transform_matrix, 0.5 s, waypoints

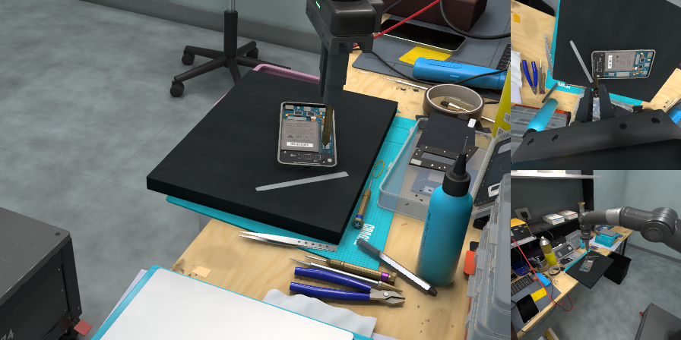R 839 34 131, 0 0 -100, -57 82 0, 13. Camera 1056 -688 532, -32 76 -57, 91 42 4
matrix: -0.822 -0.569 -0.002 0.839 -0.569 0.822 0.002 0.034 0.000 0.003 -1.000 0.131; gripper: 0.013

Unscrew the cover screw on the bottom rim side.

matrix: -0.822 -0.569 -0.003 0.840 -0.569 0.822 0.001 0.035 0.002 0.003 -1.000 0.133; gripper: 0.009
